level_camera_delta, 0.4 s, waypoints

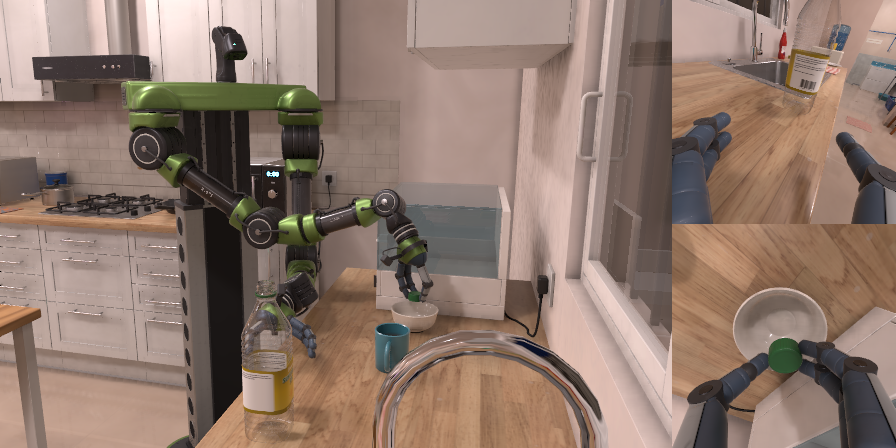R 204 465 1330, 15 99 9, -50 0 86, 29, tips 0 -23 145, 12 24 147, -12 21 146. L -115 494 1068, 19 24 -95, -97 -7 -22, 115, tips 0 67 145, 12 -65 147, -12 -66 147. Camera 558, 0 21 98, 100 0 0

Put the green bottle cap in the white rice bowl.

R499500498500500500485t500508498i500492498m500496499 L499502497500500500501t500500500i500500500m500501500
